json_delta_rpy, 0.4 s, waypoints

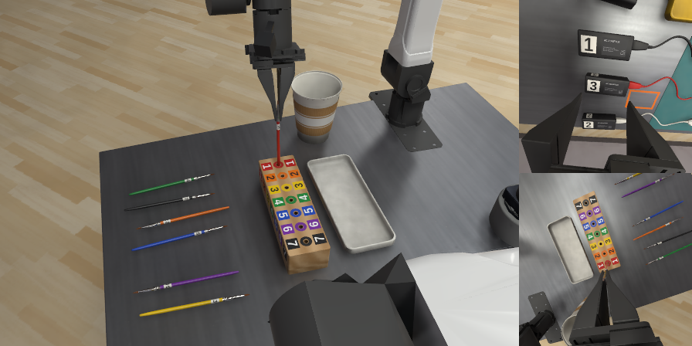R 346 -183 947, 4 33 -94, 99 -15 -1, 4. L 395 296 918, 4 2 -100, 4 100 2, 75. Camera 479 364 1360, -13 -71 -69, -98 21 -2

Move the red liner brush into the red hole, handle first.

{"right": {"position": {"x": 0.1, "y": 0.0, "z": -9.7}, "rotation": {"roll": 0.0, "pitch": -0.1, "yaw": 0.0}, "grip": 0.00}, "left": {"position": {"x": 0.0, "y": -0.1, "z": 0.0}}}
